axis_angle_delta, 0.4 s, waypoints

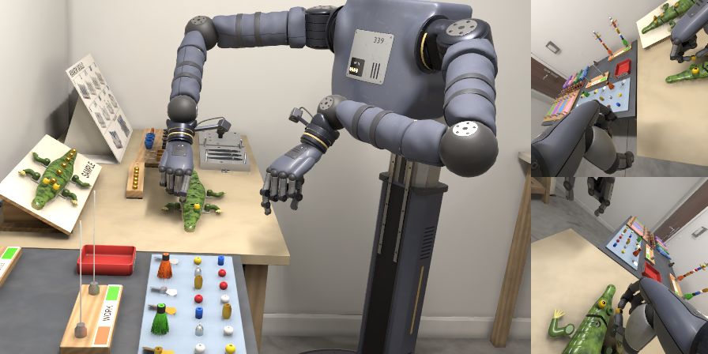R 514 -144 43, 2 3 -100, 53 85 4, 2, tips 18 34 106, 18 57 108, 6 45 62, -10 43 56, -22 41 51. L 421 100 103, 0 0 -100, -100 0 0, 34, tips 15 -13 124, 15 -80 125, 6 -43 74, -10 -41 66, -21 -39 60. Base. Camera 1177 1019 527, -58 -76 -29, -80 59 9

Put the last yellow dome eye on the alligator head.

right position: -0.2 0.1 -0.2; rotation: 0.67 -0.14 -0.73 0.2; gripper: 0.0; thumb: 0.0 0.5 -0.2; index: 0.1 -0.6 -0.3; middle: 0.0 0.0 0.0; ring: 0.0 0.0 0.0; little: 0.1 -0.1 0.1
left position: 0.0 -0.1 0.0; rotation: 0.02 -0.17 -0.98 0.3; gripper: 3.5; thumb: 0.0 0.0 0.0; index: 0.0 0.0 0.0; middle: 0.0 -0.1 -0.1; ring: 0.0 0.0 -0.1; little: 0.0 0.0 -0.1
base: 0.0 0.0 0.0
